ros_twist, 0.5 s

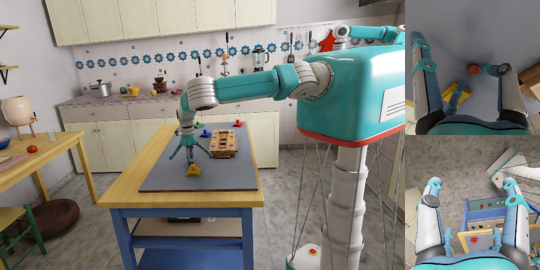R 349 -381 311, 0 0 -100, 0 100 0, 126, tips 0 -73 123, 72 0 123, 0 72 123, -72 0 123. L 418 520 42, 0 0 -100, 82 -57 0, 41, tips 0 27 123, 92 0 112, 0 -27 123, -95 0 109. Base. Camera -527 936 518, 84 -43 -34, -48 -87 -9

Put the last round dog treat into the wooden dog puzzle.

right_twist: {linear: {x: 0.000, y: 0.000, z: 0.000}, angular: {x: 0.00, y: 0.00, z: 0.00}}
right_gripper: {position: 0.126}
right_thumb: {thumb_x: 0.000, thumb_y: 0.000, thumb_z: 0.000}
right_index: {index_x: 0.000, index_y: 0.000, index_z: 0.000}
right_middle: {middle_x: 0.000, middle_y: 0.000, middle_z: 0.000}
right_ring: {ring_x: 0.000, ring_y: 0.000, ring_z: 0.000}
left_twist: {linear: {x: 0.001, y: -0.002, z: -0.004}, angular: {x: 0.00, y: 0.00, z: 0.00}}
left_gripper: {position: 0.041}
left_thumb: {thumb_x: 0.000, thumb_y: 0.000, thumb_z: 0.000}
left_index: {index_x: 0.000, index_y: 0.000, index_z: 0.000}
left_middle: {middle_x: 0.000, middle_y: 0.000, middle_z: 0.000}
left_ring: {ring_x: 0.000, ring_y: 0.000, ring_z: 0.000}
cmd_vel: {linear: {x: 0.000, y: 0.000}, angular: {z: 0.000}}
